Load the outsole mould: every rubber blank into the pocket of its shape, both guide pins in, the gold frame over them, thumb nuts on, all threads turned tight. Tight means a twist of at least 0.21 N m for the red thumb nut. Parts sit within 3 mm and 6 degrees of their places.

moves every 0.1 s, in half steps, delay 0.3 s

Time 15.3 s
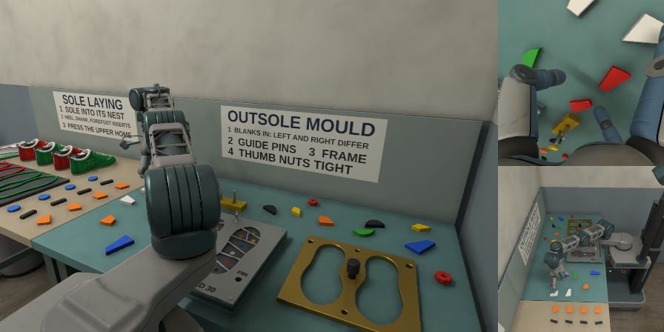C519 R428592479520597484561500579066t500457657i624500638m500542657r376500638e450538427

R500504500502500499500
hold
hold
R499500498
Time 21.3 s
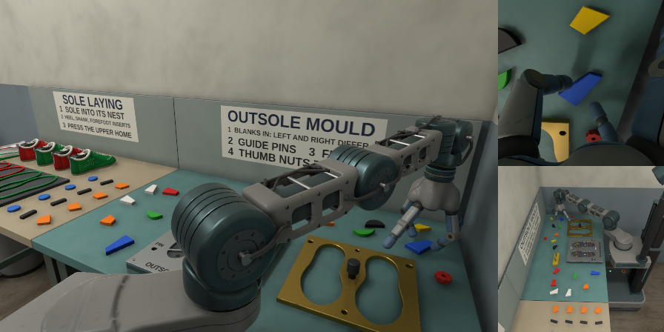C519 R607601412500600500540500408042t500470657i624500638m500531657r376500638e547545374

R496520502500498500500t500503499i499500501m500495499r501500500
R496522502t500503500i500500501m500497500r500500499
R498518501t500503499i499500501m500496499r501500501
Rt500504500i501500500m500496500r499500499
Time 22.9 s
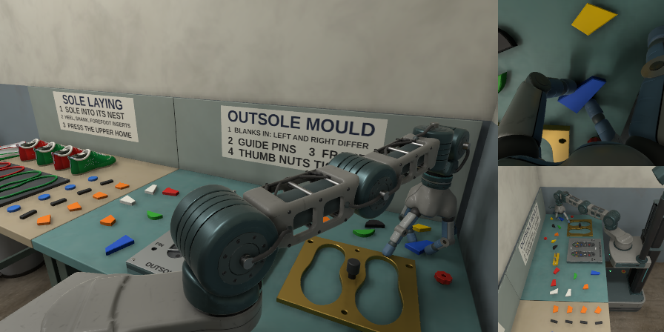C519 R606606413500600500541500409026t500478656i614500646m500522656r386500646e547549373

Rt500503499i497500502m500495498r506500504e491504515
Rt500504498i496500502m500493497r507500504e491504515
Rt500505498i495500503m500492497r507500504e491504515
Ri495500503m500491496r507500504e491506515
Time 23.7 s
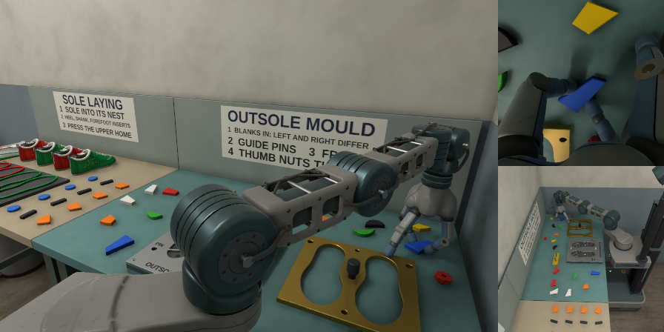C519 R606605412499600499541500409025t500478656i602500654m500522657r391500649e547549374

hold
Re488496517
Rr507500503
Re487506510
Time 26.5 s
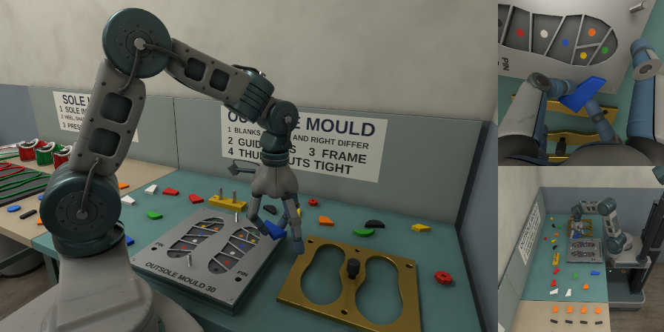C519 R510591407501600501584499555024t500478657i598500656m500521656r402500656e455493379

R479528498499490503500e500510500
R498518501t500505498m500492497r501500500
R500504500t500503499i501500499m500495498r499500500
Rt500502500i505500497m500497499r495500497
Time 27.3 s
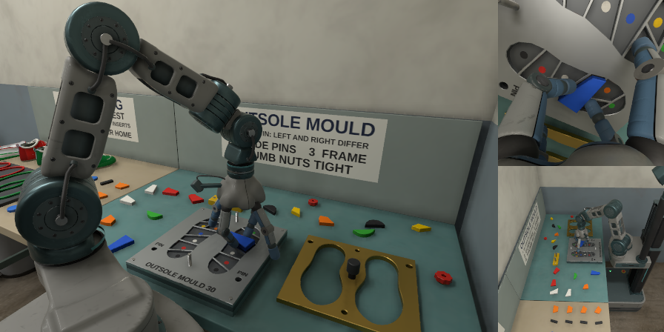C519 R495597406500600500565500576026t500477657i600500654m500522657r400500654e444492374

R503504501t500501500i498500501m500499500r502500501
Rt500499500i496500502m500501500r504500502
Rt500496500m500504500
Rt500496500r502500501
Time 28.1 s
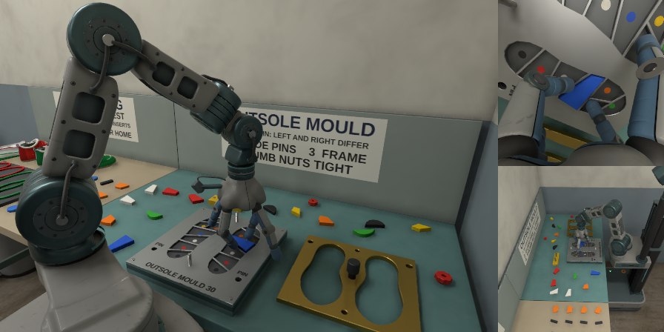C519 R495598406500600500565500576033t500473657i603500653m500525657r397500653e444492375

Rm500501500
R501496502500496500500
R503484507500486500500
R507476519500472500500t500498500i509500495m500502500r492500495
R514476535500452500500i515500491r487500491
R520482548500436500500i516500489r486500491
R522490554500426500500i512500491r489500492
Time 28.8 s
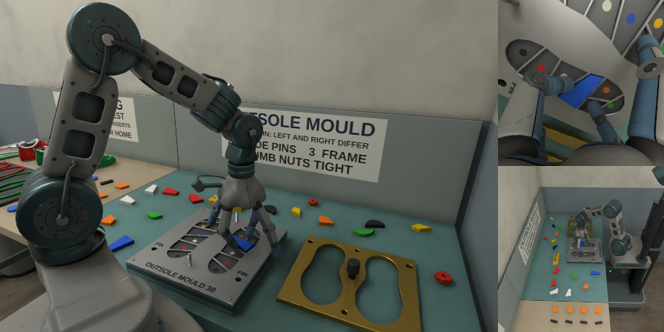C519 R495596407500600500562500579035t500473657i603500653m500527657r397500653e444492375

R522496554500424500500i508500493r492500494
R522498554500426500500m500501500r494500495
R520498553500426500500i503500497
R520500553500424500500r497500497
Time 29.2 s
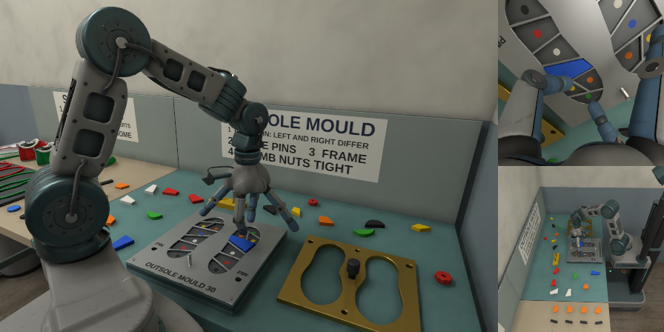C519 R499592416500600500522500597039t500471657i619500643m500529657r383500644e447493379

R522500554502424499500e522520529
R522500554502426499500r499500499
R520500553502426499500
R521502554500426500500
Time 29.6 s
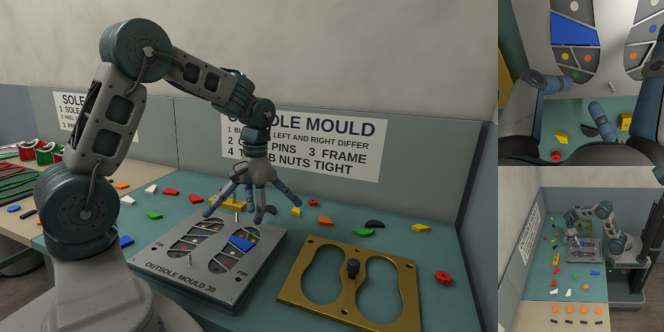C519 R503592427500600499467501594040t500471657i623500639m500530657r377500639e453496386

R522500554500424500500
R522500554502424499500
R522502554502426499500
R520506553500426500500
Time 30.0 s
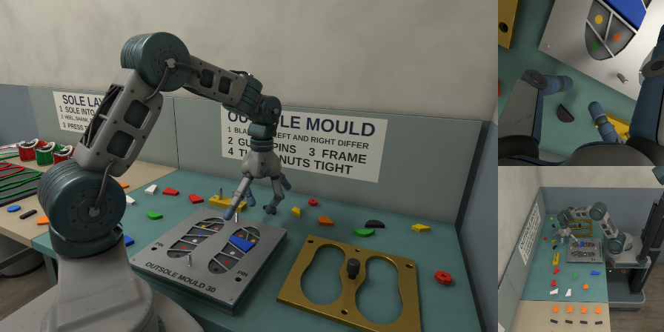C519 R508592439500600499422500563040t500471657i624500639m500530657r376500638e459500394

R520510553502426499500e527528534
R520518553502426499500e527532536
R520528548502430499500e529532535
R514536535502452499500
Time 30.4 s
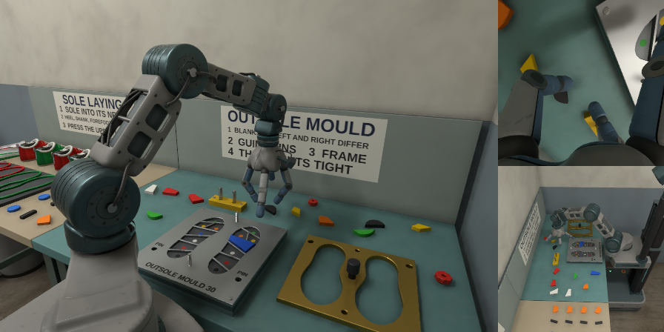C519 R512593450500600499401500511040t500471657i624500639m500530657r376500638e465504401

R508534518502474499500
R503520505
hold
hold
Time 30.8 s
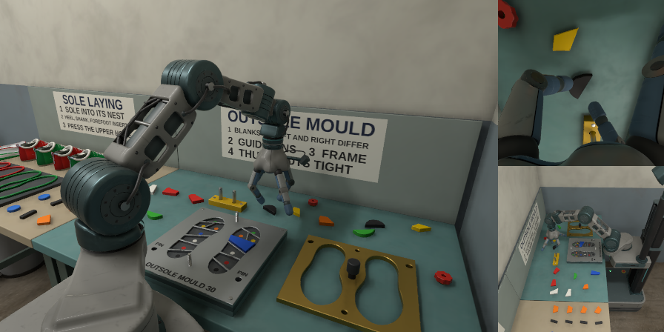C519 R516598460500600499407500464040t500471657i624500639m500530657r376500638e471511409

R500498500500500500500
R500500500
R500502500t500501500m500499500
R499512498t500503499m500496499r502500502
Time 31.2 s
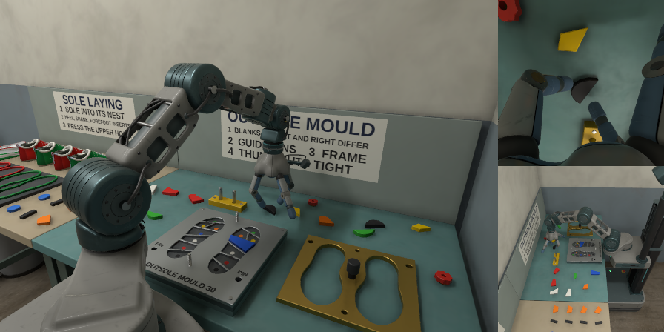C519 R516601461500600500408500460040t500471657i624500639m500530657r376500638e472512409

R501520497t500503500m500496500r500500501
R502522499t500502499m500497499r501500501
R500516500t500503501m500497501r499500499
R500508500t500503501m500497501
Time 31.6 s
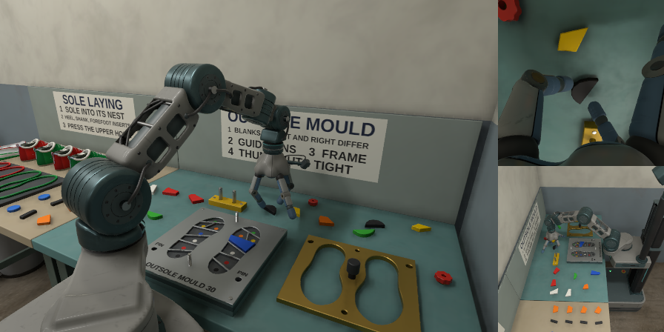C519 R516602461500600500408500460038t500472657i624500639m500529657r376500638e472512410

Rt500503501m500497501
hold
Rt500504498m500495498r501500501
Rt500507497i497500503m500490496r506500505
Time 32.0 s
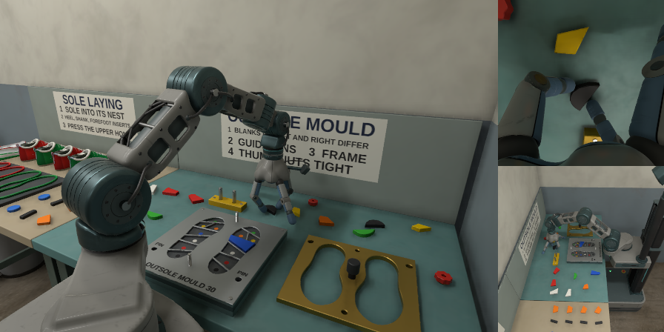C519 R516605461500600500408500460030t500475657i624500639m500525657r376500638e473513410

R500498500t500508496i493500506m500487494r507500506
R499482498500504500500t500507497i493500506r507500506
R496462491500512500500t500504499i493500506m500493497r507500505
R487446473500532500500t500502500i493500505m500497499r507500505
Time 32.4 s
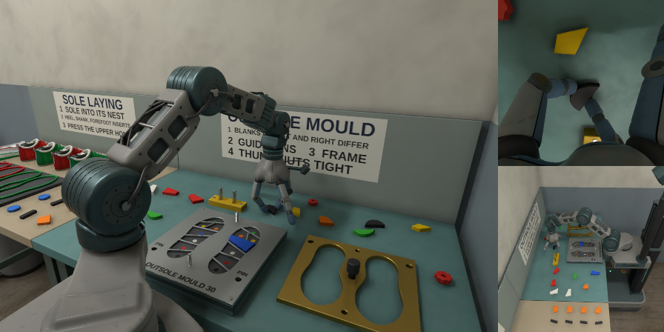C519 R516605461500600500408500460024t500479657i622500640m500521657r379500641e473513410

R478444453500552500500i496500503r507500505
R472458440500566500500m500495498r507500505
R471476436500572500500t500504498i496500502m500494497r507500504
R471490436498574501500t500505498i495500503m500492497r506500503e461474458
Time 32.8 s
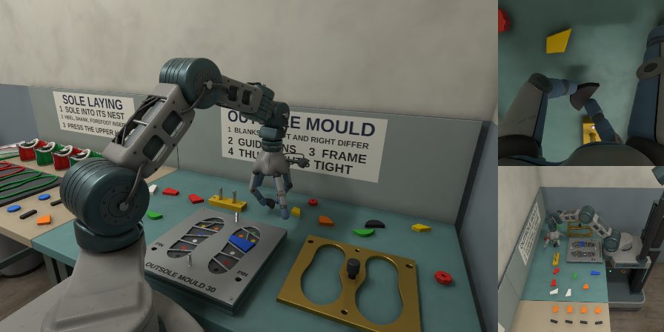C519 R515597457500600500403500476024t500479657i613500647m500521657r387500647e470509407

R470496435499574503500t500506497i494500504m500491496r505500503e463480458
R470500435498574501500t500506497i493500504m500490496r507500504e464478459
R472500434498574501500t500507497i493500504m500490495e463478458
R471500436498574501500m500489495e464480459
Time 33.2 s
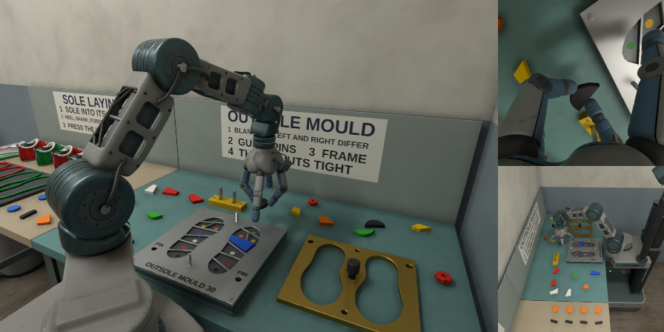C519 R508592443500600500404500529023t500479657i609500650m500521657r395500652e461501397

R470498435498574501500i495500502r503500501e464484459
R471498436500574500500e466480459
R470500435500574500500i496500502e466480460
R470500435498574501500e465480461
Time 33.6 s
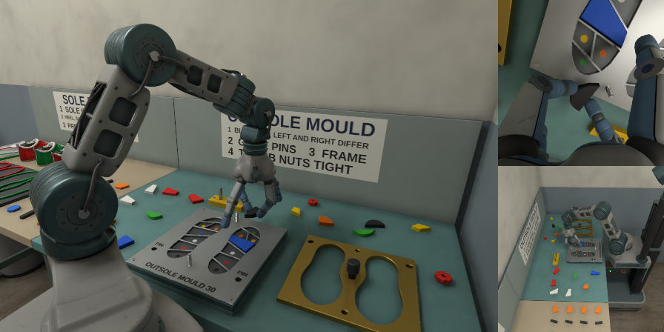C519 R502592429500600500434500575022t500480656i602500654m500521657r401500655e453497388

R470500435498574501500e465486461
R471500436498574501500
R470500435498574501500
R471500436500574500500
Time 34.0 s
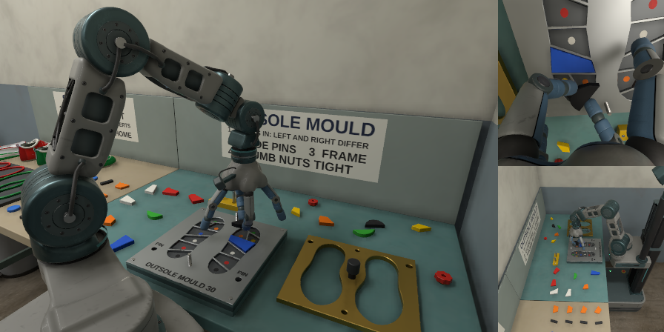C519 R496592415500600500483500599022t500480656i598500656m500521657r403500656e445493379

R471500436501574502500
R470500435499574503500
R473504436498572501500
R472508438498570501500
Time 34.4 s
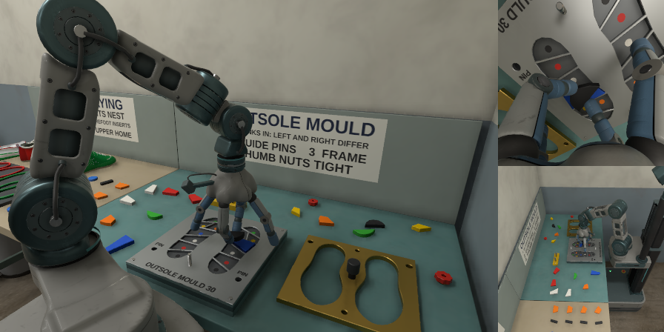C519 R489592401501600501538499593022t500480656i597500656m500521657r403500656e437489370

R475514445500562500500
R483520464500542500500
R492520484498520501500
R497512495
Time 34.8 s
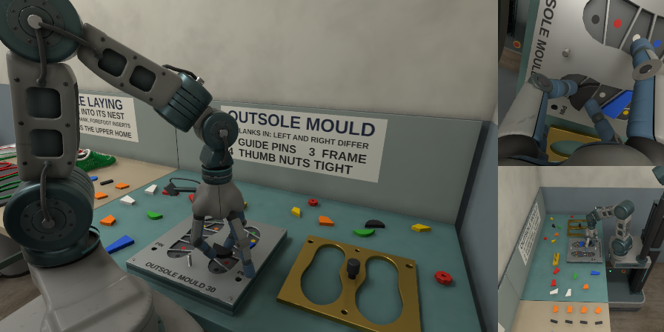C519 R483594388500600500579500561022t500480656i597500656m500521657r403500656e429487364

Rt500504498m500493497
Rt500502500i504500498m500496499r496500498
Ri507500496r493500497
R501502502i508500496r492500496
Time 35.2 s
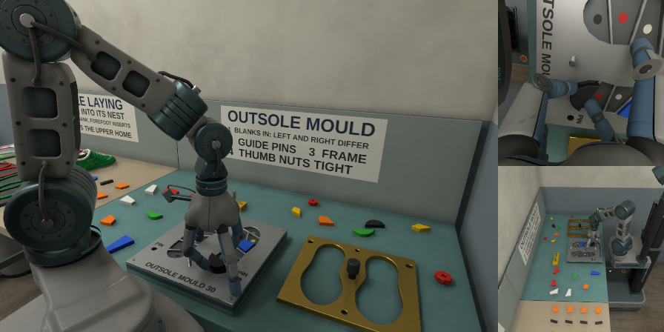C519 R481597384500600500587500549022t500480656i597500656m500521657r403500656e428487363

R501504502i507500496r493500497
R503506501500498500500t500502499i503500498m500497499r497500498
Rt500501500i498500501m500499500r502500501
Rt500499500i496500502m500501500r504500502
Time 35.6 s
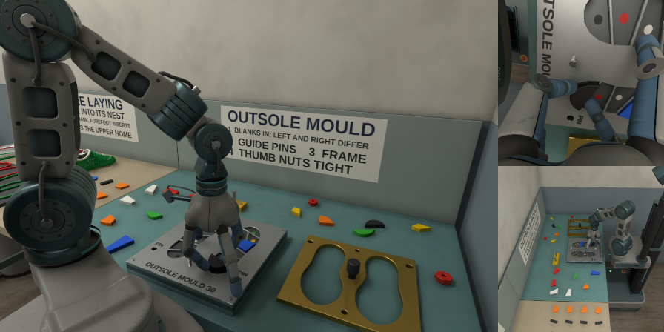C519 R481597384500600500587500549024t500479657i604500653m500521657r396500653e429487363

Rt500496500i496500502m500503500r504500502
Rt500495500m500504499
hold
hold
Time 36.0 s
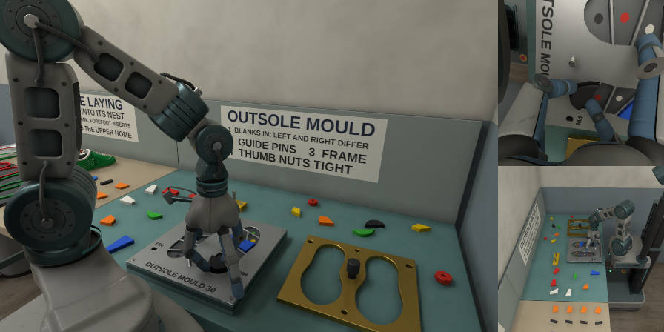C519 R482598384500600500587500550026t500478658i603500653m500523658r396500653e429487364

Rt500498500m500501500
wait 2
R500494500
R500478500t500501500
R493462508t500493500i509500495m500508500r490500494
